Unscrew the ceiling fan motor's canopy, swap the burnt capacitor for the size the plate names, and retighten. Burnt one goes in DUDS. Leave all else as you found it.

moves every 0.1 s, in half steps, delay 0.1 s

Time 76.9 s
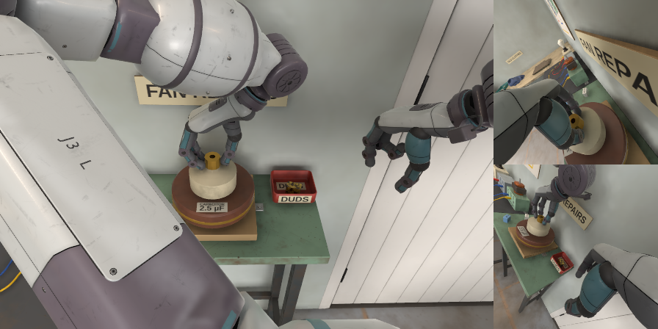C541 R569605369500600500449500586035t521520654i521596655m509554592e697573352 L486618391500600500600500508027t521466653i534420654m509417654e436521322

L499500501500508500500i500499500m500504500
L500500500500518500500t501489498i499504499m500503499
L500500500500534500500t502479495i498509497m500507497
L500500500500564500500t501486497i499506499m500504498
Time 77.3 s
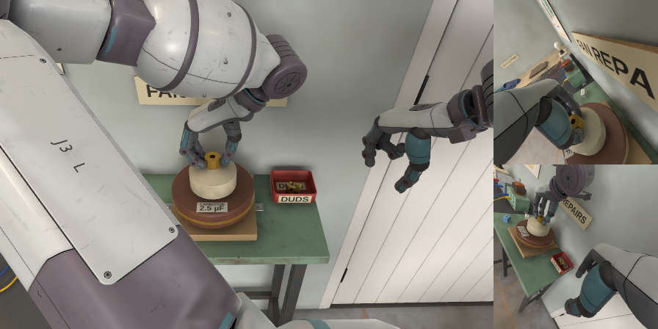C541 R569605369500600500449500586035t521520654i521596655m509554592e697574352 L486618391500600500600500501026t522467653i534421654m509420654e435522321

L497500500500592500500t500485496i499507498m500506497e429532430
L496500499501604499500t501482495i499508497m500508496
L497500500501606499500t501479494i499510497m500509496
L497500500501600499500t501476493i499510497m500510496
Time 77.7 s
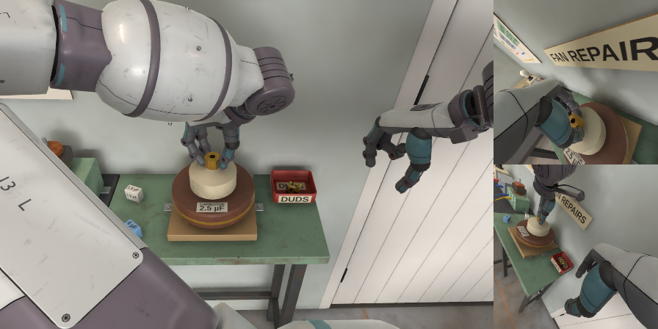C541 R569605369500600500449500586035t521520654i521596655m509554592e697574352 L486618391500600499576500435024t522465653i533422654m509421653e418530303

L497500500501594499500t502472491i498512497m499511496
L497500500501588499500i498512496
L496500501501584499500
L496500501500580497500
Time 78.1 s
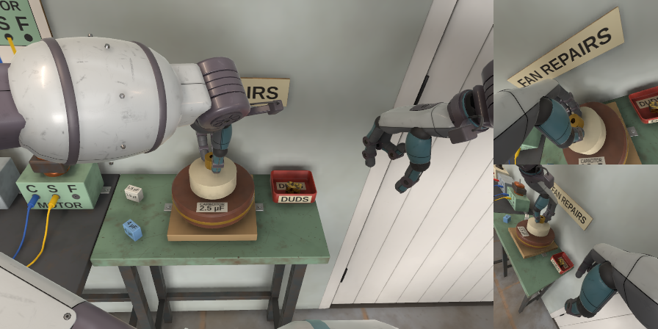C541 R569605369500600500449500586035t521520654i521596655m509554592e697574352 L486618390499600499517500402023t522465653i534422654m508421654e405546286

L496500501500574497500
L497500503500568497500
L497500503500566497500
L497502503500566497500
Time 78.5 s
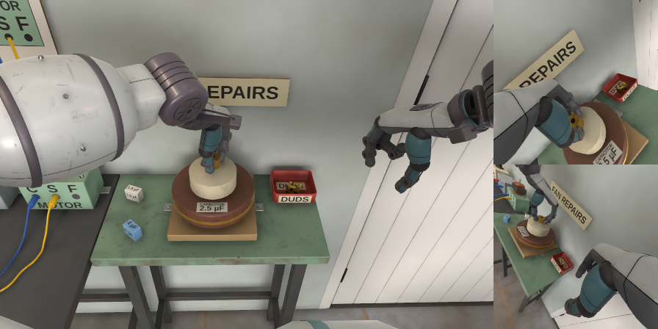C541 R569605369500600500449500586035t521520654i521596655m509554592e697574352 L486618390499600500469500405023t522465653i534422654m508421654e401553281

L497502503499566499500
L497502503499566499500t501474491
L499504504499568499500
L499504504499570499500
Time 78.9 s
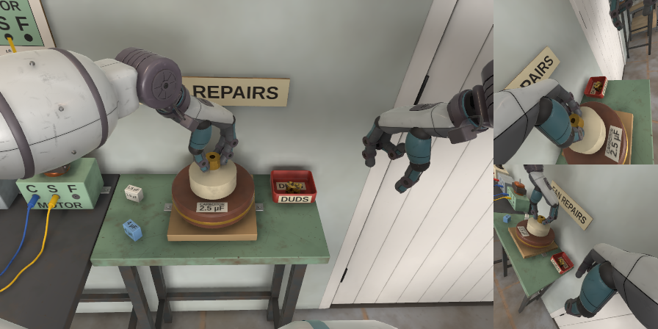C541 R569605369500600500449500586035t521520654i521596655m509554592e697574352 L486618390499600501423500436023t522464653i534422654m508421654e401556284

L499504504499572499500
L499506504497580500500
L499506504497590500500t500473491e532490584
L501506504497574500500
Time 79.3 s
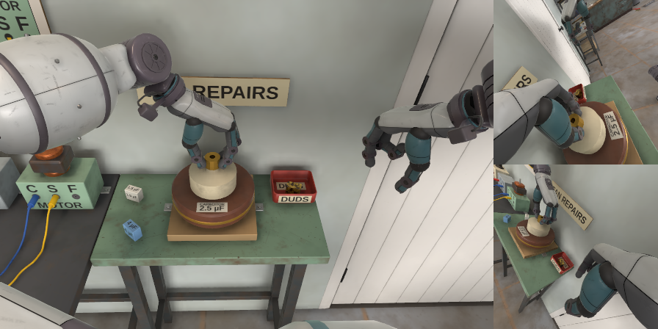C541 R569605369500600500449500586035t521520654i521596655m509554592e697574352 L486618390500600501401500489023t522464653i534422654m508420654e406554297

L501506504497536500500
hold
hold
hold
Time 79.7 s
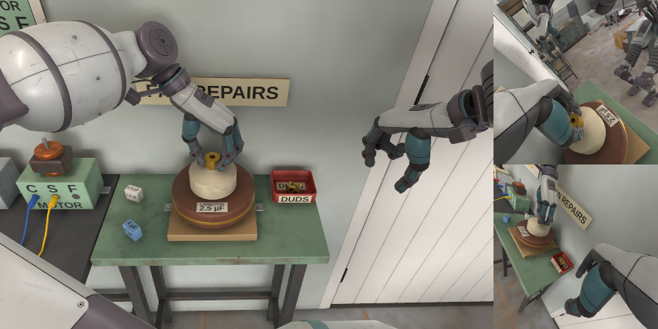C541 R569605369500600500449500586035t521520654i521596655m509554592e697574352 L486618390500600501401500513023t522464653i534422654m508421654e408553301

L501504504499496501500t500486496i499506498m500506498
L501502504499494501500t501500500i500500501m500501500
L500502503500494500500t500501500i500499500m500499500
L500502503500492500500
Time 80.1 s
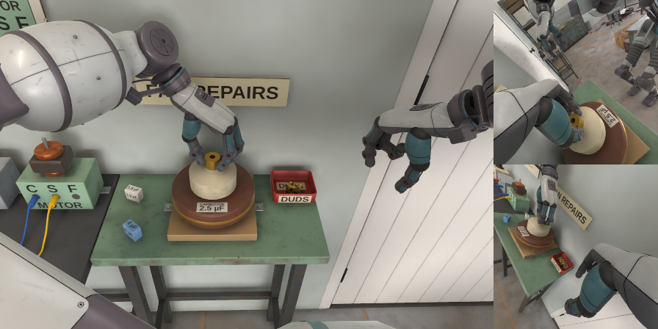C541 R569605369500600500449500586035t521520654i521596655m509554592e697574352 L486618390500600500401500511024t522466653i534421654m508420654e408553301

L500502503500480500500t499500500i500499500m500499500
L500502503500466500500i500499500m500499500
L500502500500444500500t500504500i500495500m500495500
L499500499501424499500t500505500i499493500m500494500
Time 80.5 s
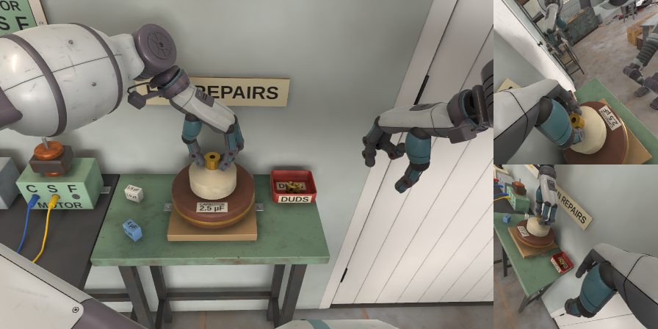C541 R569605369500600500449500586035t521520654i521596655m509554592e697574352 L486618391499600500400499491028t522467653i534419654m508418654e405554294

L499500499501420499500t500504500i499494500m500494501
L501498499501426499500m501498500
L501498501503430500500i500499500m501500500
L501498501503432500500e490502465
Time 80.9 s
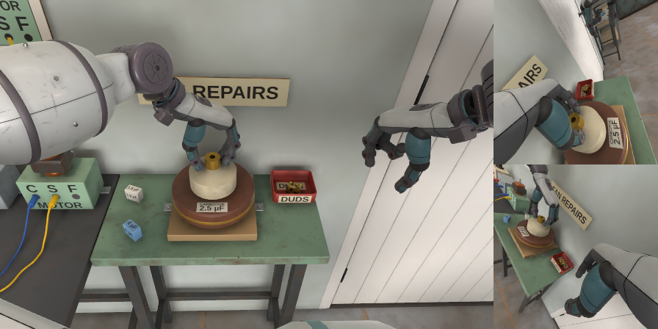C541 R569605369500600500449500586035t521520654i521596655m509554592e697574352 L486618391500600499421499438039t522472653i533412654m509412654e402555283

L501500499503434500500i500501500
L500500500501434501500t500499500
L500498500501434501500
L500498500501432501500e508478511
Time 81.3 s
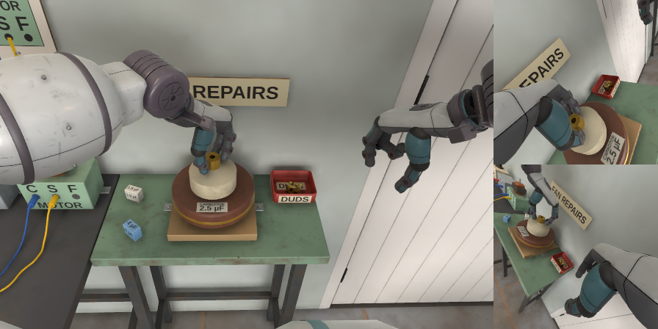C541 R569605369500600500449500586035t521520654i521596655m509554592e697574352 L486619391500600499461500408038t522471653i533413654m509413654e402552280

L500500500501430501500e507492524
L500500500501428501500e517484543
L500500500501422501500
L501498501501418501500
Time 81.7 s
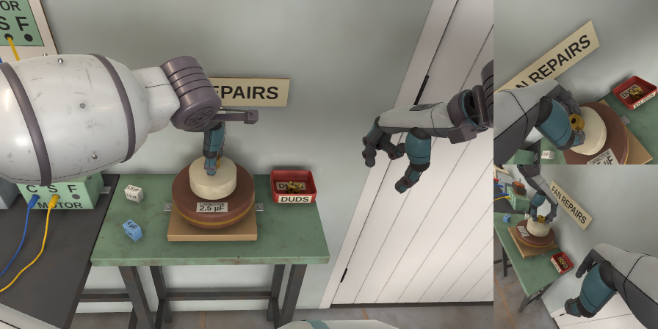C541 R569605369500600500449500586035t521520654i521596655m509554592e697574352 L486619391501600500506500400037t522471653i533413654m509413654e403550285

L501498501500410503500
L503500500500404503500
L501500501499398501500
L501500501497396503500e589440600
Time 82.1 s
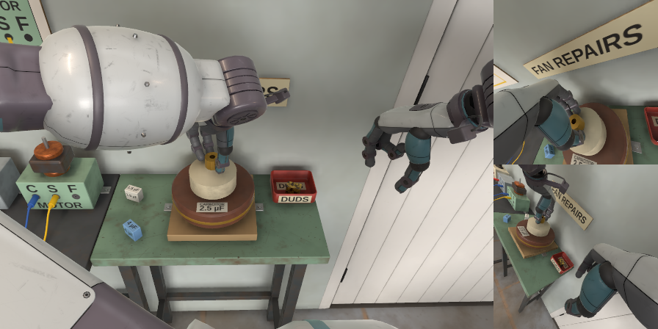C541 R569605369500600500449500586035t521520654i521596655m509554592e697573352 L486619391502600501573499432037t522471653i533413654m509413654e420530306

L501500501497394503500
L501500501497394503500
L501498499497422503500
L501500499497464503500
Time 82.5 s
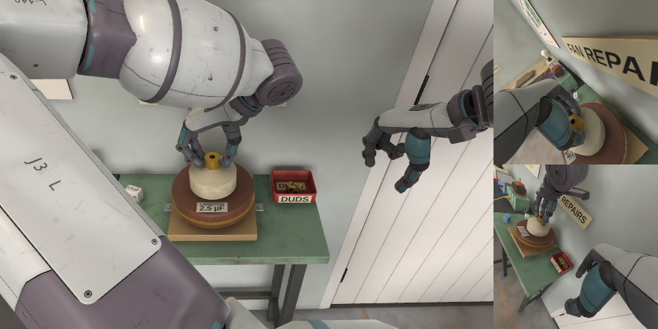C541 R569605369500600500449500586035t521520654i521596655m509554592e697574352 L486619391501600501600499502037t522471653i533413654m509413654e435523321

hold
L499500499499500501500
hold
hold
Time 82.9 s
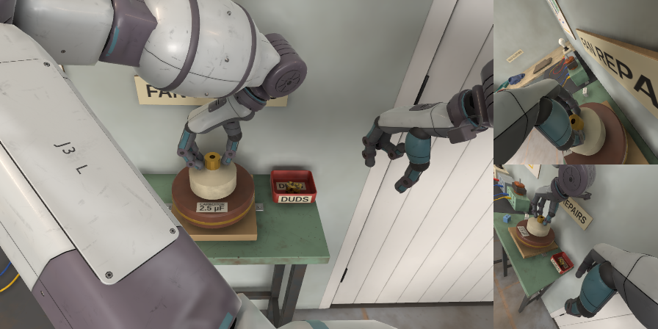C541 R569605369500600500449500586035t521520654i521596655m509554592e697574352 L486618391500600501599500511037t522471653i533413654m509413654e436523322

hold
L500502500
hold
hold
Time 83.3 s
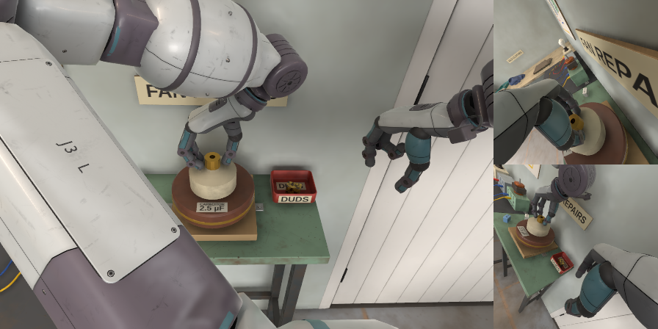C541 R569605369500600500449500586035t521520654i521596655m509554592e697574352 L486619391500600500599500510037t522471653i533413654m509413654e436523323

Lt499501500i500499500
L501500501500502500500t499497500i500503500m500503500
Lt500494500i500506500m500507500
L500500500500504500500t500496500m500504500
Lt500496500i500504500m500504500
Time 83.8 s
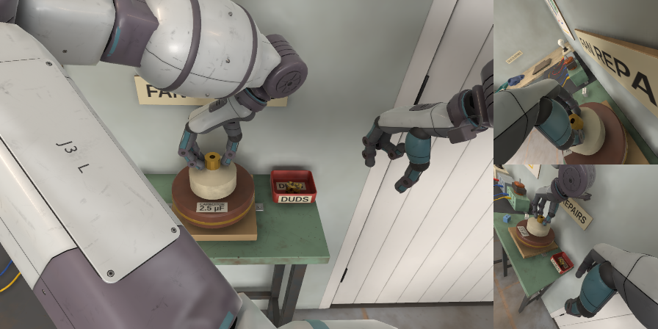C541 R569605369500600500449500586035t521520654i521596655m509554592e697574352 L486619391500600500600500510032t521468653i534416654m509416654e436523323

L500500500500504500500t500497500i500504500m500499500e493506499
L500500500500508500500t501491498i500503499m499504499
L500500500500518500500t502481494i499508497m499510496
L500500500500534500500t502477493i498509497m499512496
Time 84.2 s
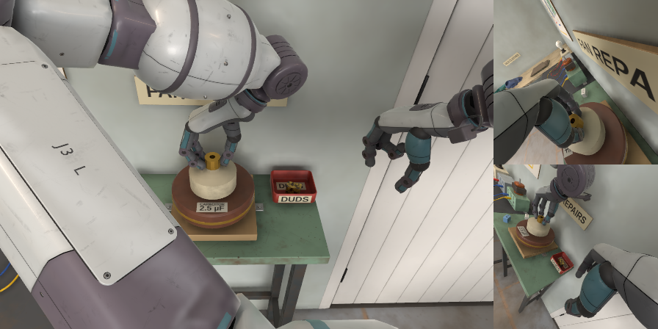C541 R569605369500600500449500586035t521520654i521596655m509554592e697574352 L486619391500600500600500505026t522465653i534421654m509418654e435523322

L499500499500564500500t502475492i498510497m500513495
L497500500500592500500t501477492i499509497m500511495e430532431
L497500500501604499500t501476492i499510497m500512496
L497500500500604497500t501474491
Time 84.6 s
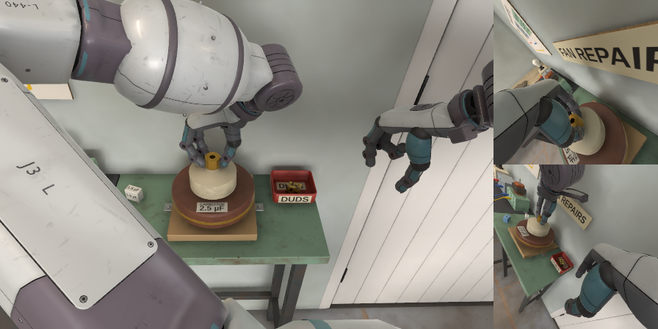C541 R569605369499600500449500586035t521520654i521596655m509554592e697574352 L486619391499600499587500451022t523464653i533422653m509420653e422529309

L497500500501600499500
L496500501501594499500t500474491
L496500501500588497500
L496500501500582497500
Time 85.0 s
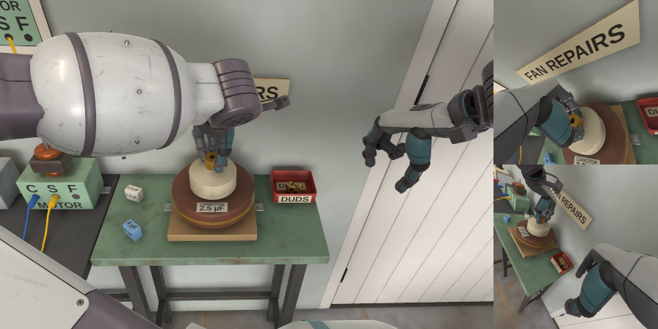C541 R569605369500600500449500586035t521520654i521596655m509554592e697574352 L486619391499600500532500405022t523464653i533423653m509420654e407544290

L494500503500578497500
L496500504500574497500
L496502504500568497500
L496502504499566499500t498474491m499511495
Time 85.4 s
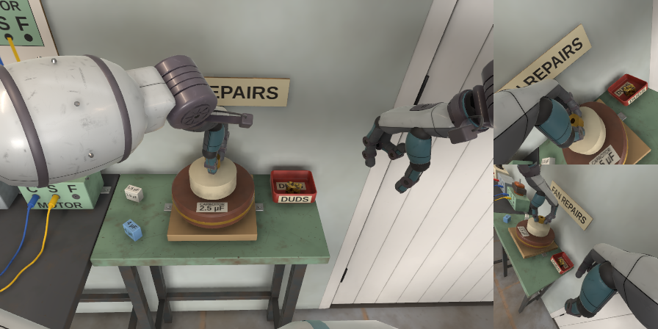C541 R569605369500600500449500586035t521520654i521596655m509554592e697574352 L486619390499600500481500402022t524464653i533423653m509420654e402553282

L496502504499566499500
L496502504499566499500
L497502506499566499500
L497504506499568499500
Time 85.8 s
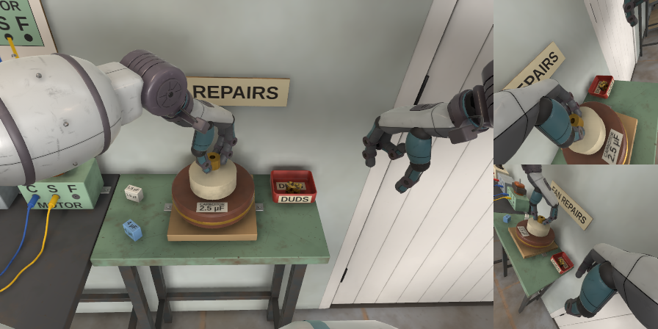C541 R569605369500600500449500586035t521520654i521596655m509554592e697574352 L486619390499600501437500423022t524464653i533422653m508420653e401557281

L497504506499570499500
L497504506497572500500t497474491m500511496
L499506507497580500500e523492570
L500506506497588500500
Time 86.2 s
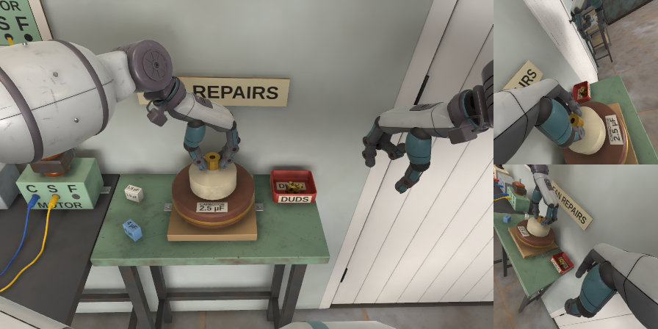C541 R569605369500600500449500586035t521520654i521596655m509554592e697574352 L486619390500600501404500472022t524463653i533422653m509420653e404556292

L500506506497572500500
L501506507497536500500
hold
Lt496474491
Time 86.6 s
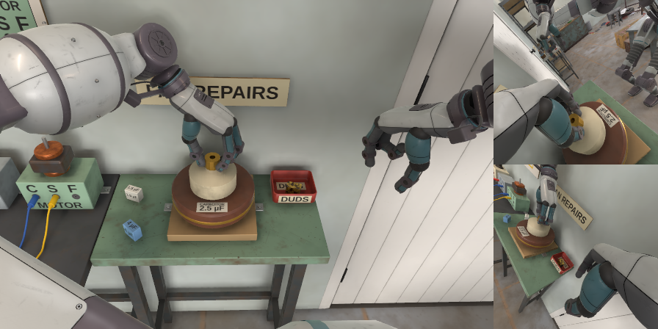C541 R569605369500600500449500586035t521520654i521596655m509554592e697574352 L486619390501600501401501513022t523464653i533422653m509420653e407554301

L501506504499500501500
L503504506499498501500t498487496i499505499m500506498
L501504507499496501500t501500500i500500501m500501500
L501502507499494501500i500499500m500499500
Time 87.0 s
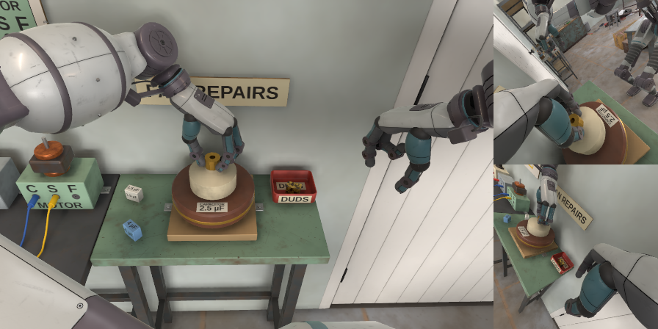C541 R569605369500600500449500586035t521520654i521596655m509554592e697574352 L486619390500600500401500513023t523464653i533422654m509420653e408554301

L501502507499492501500t499500500
L501502504500486500500t499500500i500499500m500499500
L500502503500474500500t499500500i500499500m500499500
L500502503500454500500t498504499i500496499m500495500
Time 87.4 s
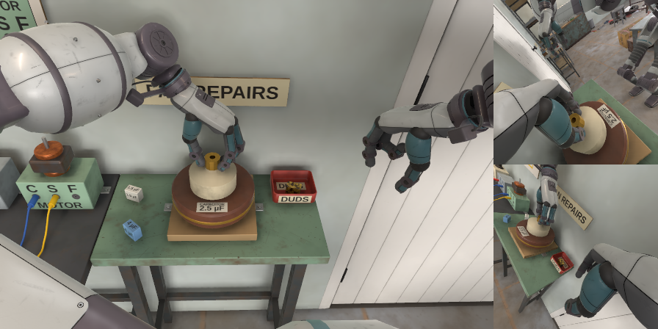C541 R569605369500600500449500586035t521520654i521596655m509554592e697574352 L486619391500600500400500504027t524467653i534420654m509418654e407554299

L501502501500432500500t497505500i499494500
L500500500501420499500t497505500i499493501m500496501
L499498499501422499500t499502501i500496501
L501498499501428499500i500499500
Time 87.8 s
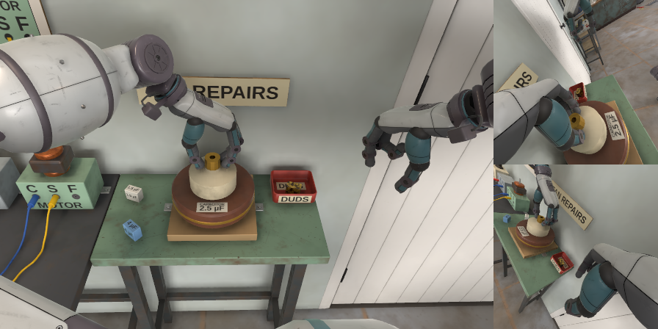C541 R569605369500600500449500586035t521520654i521596655m509554592e697574352 L486619391500600500410499455038t522471653i533413654m509413654e402556286

L503498500503432500500e489506463
L501498501503432500500
L500500500501432499500
L501500499501434499500
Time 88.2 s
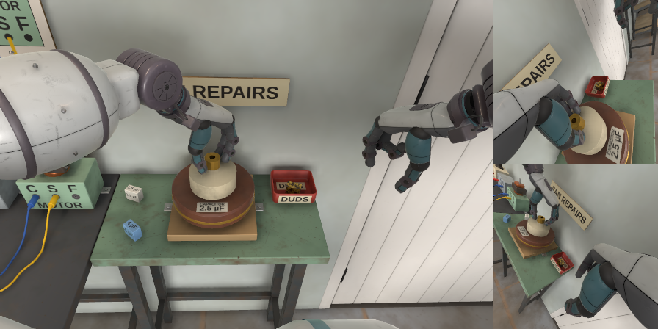C541 R569605369500600500449500586035t521520654i521596655m509554592e697574352 L486619391500600500444500417038t522472654i533413654m509413654e401555280

L501498499501432501500
L500498500501430501500e511480520
L501500501501430501500e510492533
L500502500500424500500
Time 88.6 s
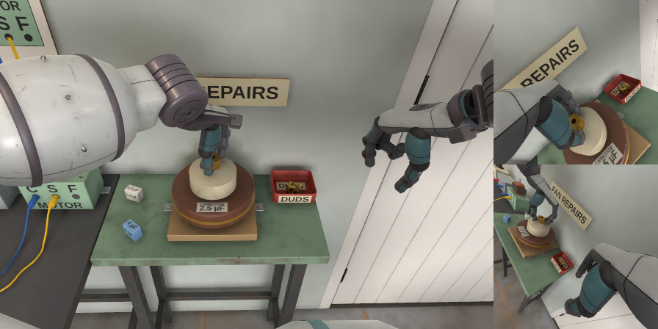C541 R569605369500600500449500586035t521520654i521596655m509554592e697574352 L486619391501600500492500400038t522472654i533413654m509413654e403552284

L500500500500418500500e539440563
L501496501500414503500
L503498500500408503500e568420593
L501500501500400503500
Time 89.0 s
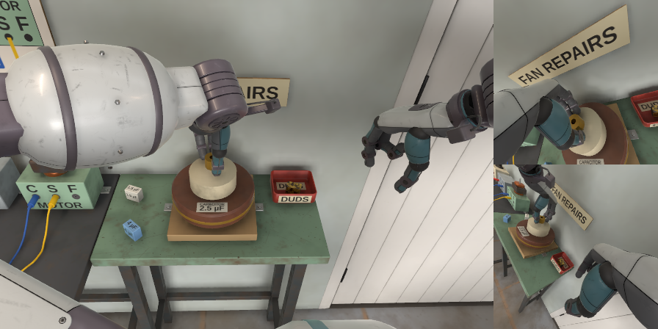C541 R569605369500600500449500586035t521520654i521596655m509554592e697573352 L486619391501600500551500414038t522472654i533413654m509413654e413538298

L500502503499396501500
L501500501497394503500
L503500500497394503500e584464591
L503498500497404503500
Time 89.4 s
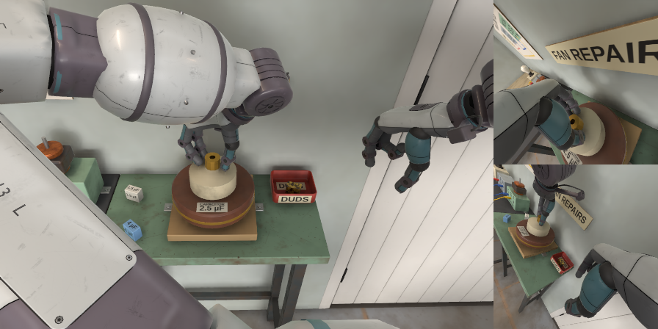C541 R569605369500600500449500586035t521520654i521596655m509554592e697573352 L486619391502600501594499465038t522472654i533413654m509413654e426528314

L500500500497442503500
L500500500497480503500
L499500499499496501500
hold
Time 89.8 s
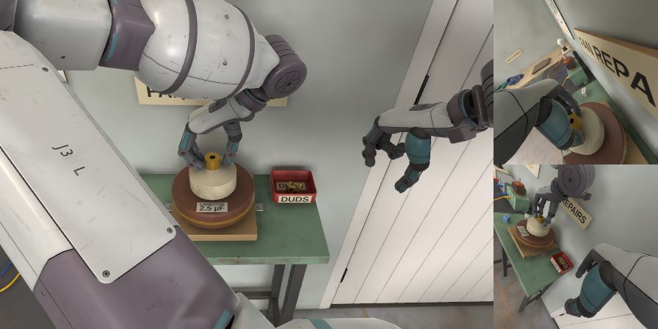C541 R569605369500600500449500586035t521520654i521596655m509554592e697574352 L486619391500600500599500510038t522472654i533413654m509413654e435525323

Lt500496500m500502500
L500500500499502501500t500493500i500504501m500505500
Li500508501m500505500
L500500500500504500500t500495500i500505500m500505500
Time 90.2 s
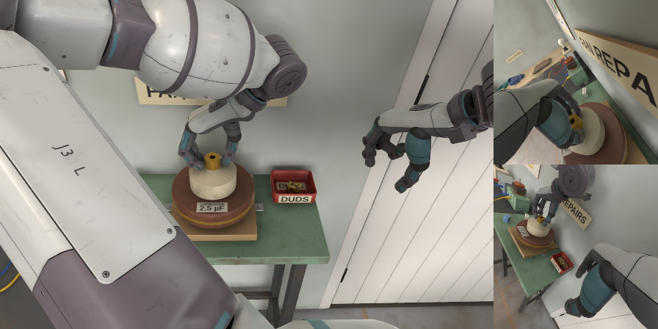C541 R569605369500600500449500586035t521520654i521596655m509554592e697574352 L486619391500600500600500509031t522467654i533415655m509416654e435525323

Lt500500499i500505500m500505500
L500500500500504500500t500493498i500504499m500503499
L500500500500508500500t501481495i499509498m499508497
L501500499500520500500t502471490i498513495m499512494
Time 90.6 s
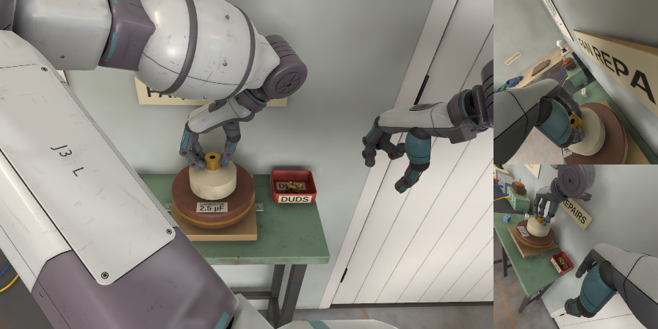C541 R569605369500600500449500586035t521520654i521596655m509554592e697574352 L486619391500600500600500507026t522466653i533421655m509418655e435525323

L500500500500538500500t502470489i498513495m499514494e473510476
L499500499501568499500t501474491i499511496m500513495
L497500500500592497500t501473491i499512496
L497500500499604499500t502471490i499513496m500514495
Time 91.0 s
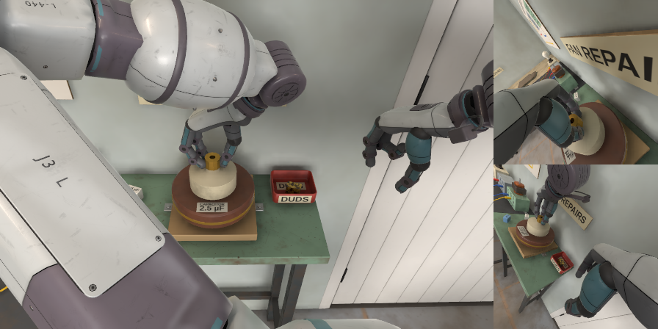C541 R569605369500600500449500586035t521520654i521596655m509554592e697574352 L486619391500600500595500468022t522463653i533423654m509419654e426528313

L497500500501604499500t501472490i498512496m499513495e411568403
L496500501501600499500t501473491i498511497
L496500501501594499500t500475492i498509497m499511496
L494500503501588499500t500476492
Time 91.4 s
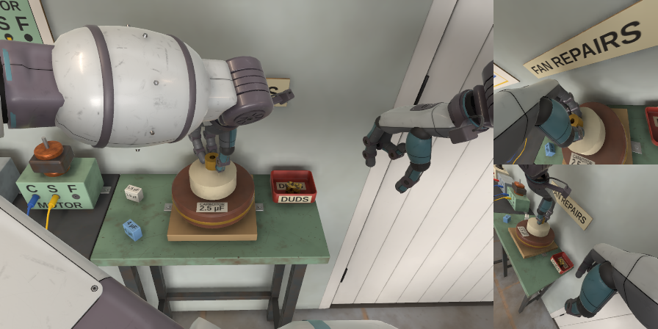C541 R569605369500600500449500586035t521520654i521596655m509554592e697574352 L486619391499600499546500411022t523464653i533424654m508420654e409542294

L494500503500582497500t499477493m500509497
L494500503500578497500t498478494i499508498
L496502504500574497500m500508497
L496502504500570497500t498479494
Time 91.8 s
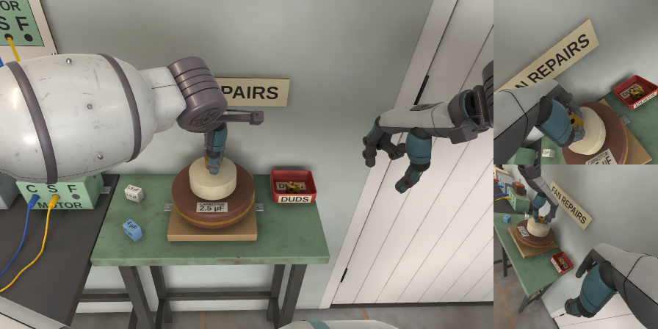C541 R569605369500600500449500586035t521520654i521596655m509554592e697574352 L487619390499600500487499401022t524464653i533423654m509420654e402554282

L494502506500568497500t498480494i499507498m500507497
L494502506500568497500t497482495i499506498
L494504506500566497500t497483495m500506498
L496504507499566499500
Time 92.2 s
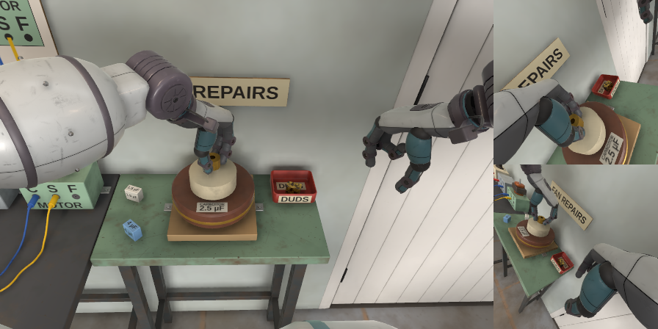C541 R569605369500600500449500586035t521520654i521596655m509554592e697574352 L486619390499600500445500417022t524464653i534423654m509420654e400557281

L496504507499568499500t496483495
L496506507499570499500
L499506507500574500500t496481495i499507498m500507498e518498558
L499506507499582501500
